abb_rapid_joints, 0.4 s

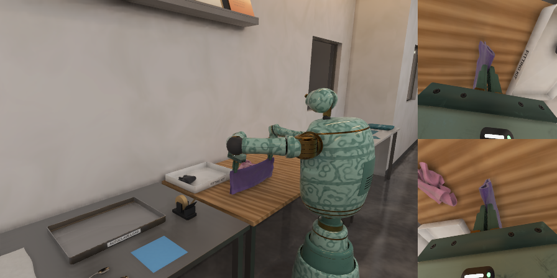R joints 71 37 -61 104 109 -127 15, 508 -187 161, 15 -1 -99, -99 5 -15, 4. L joints 96 38 -95 99 110 -96 -2, 526 176 159, 14 0 -99, 99 -5 14, 4. Torso joints 324. Base. Camera -448 1374 706, 69 -69 -22, -71 -71 -1
T_ROB_R: MoveAbsJ [70.5,37.2,-60.9,104.1,109.2,-127.2,14.8], vmax, fine, tool0;
T_ROB_R: g_MoveTo 3.8;
T_ROB_L: MoveAbsJ [96.1,38.1,-95.1,98.7,109.8,-96.3,-2.1], vmax, fine, tool0;
T_ROB_L: g_MoveTo 3.9;
Set_torso [324.3];
Set_base [0.0,0.0,0.0];

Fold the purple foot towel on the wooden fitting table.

T_ROB_R: MoveAbsJ [72.4,33.2,-60.1,101.6,103.3,-126.4,12.9], vmax, fine, tool0;
T_ROB_R: g_MoveTo 0.9;
T_ROB_L: MoveAbsJ [96.9,40.7,-93.3,99.0,105.1,-94.6,-3.5], vmax, fine, tool0;
T_ROB_L: g_MoveTo 1.0;
